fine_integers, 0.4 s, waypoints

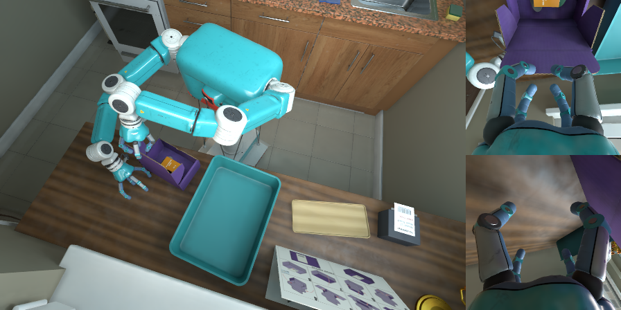R 628 -49 55, 6 58 -81, -8 81 58, 106, tips 0 -59 123, 59 0 124, 0 60 123, -60 0 123. L 537 -17 294, 30 2 -95, -72 66 -21, 37, tips 0 25 123, 25 0 123, 0 -25 123, -25 0 123. Base. Camera 635 436 991, -35 -23 -91, -57 83 1
62767,-4922,5506,-948,29098,9309,10560,0,-5947,12324,5891,0,12352,0,5953,12305,-5952,0,12319,53666,-1709,29352,-11875,25903,-1522,3658,0,2470,12304,2535,0,12324,0,-2528,12321,-2528,0,12313,0,0,0

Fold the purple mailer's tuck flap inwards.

62102,-5001,5524,-1038,29097,9513,10556,0,-5964,12321,5926,0,12347,0,5933,12296,-5987,0,12313,53864,-1787,25263,-11937,26094,-1507,2495,0,1847,12152,1530,0,11993,0,-1528,11988,-1541,0,11978,0,1,-1
